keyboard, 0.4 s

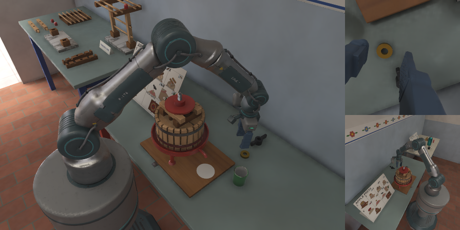R 275 794 763, -2 99 15, -5 -15 99, 51. Base. Camera 904, -1 66 75, 100 2 0

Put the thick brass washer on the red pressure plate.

> d16 f33 s2 i1 q1
